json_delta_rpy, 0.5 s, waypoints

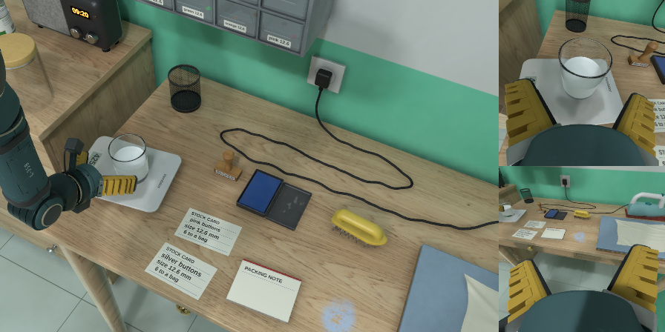R 441 -80 268, 52 80 -30, 85 -50 16, 87. L 273 641 97, 65 60 -47, 67 -74 0, 87. Camera 316 0 870, 24 57 -78, 94 -33 5

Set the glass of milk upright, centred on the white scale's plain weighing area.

{"right": {"position": {"x": -0.3, "y": -0.4, "z": 0.1}}, "left": {"position": {"x": -38.9, "y": -35.5, "z": 54.6}, "rotation": {"roll": -0.3, "pitch": 0.0, "yaw": -0.2}}}
